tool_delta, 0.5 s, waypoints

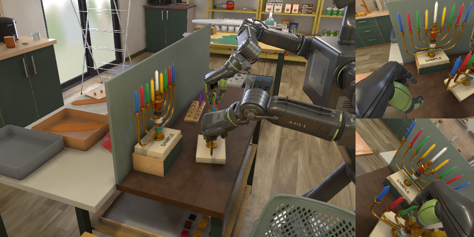R 132 448 1045, -6 100 2, -100 -6 7, 0, tips 14 34 124, 16 54 126, 7 45 63, -10 43 56, -22 42 51. L 120 471 832, 12 86 49, 97 0 -23, 20, tips 15 -23 124, 15 -71 126, 7 -43 74, -10 -40 66, -22 -39 60. Base. Camera 1542, 0 45 89, 100 0 0

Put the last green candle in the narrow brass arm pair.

R500498500500500500499t503516495i503483493m500500500r500499500l500500500 L500500500500500500499t500500500i500500499m500500500r500500500l500500500
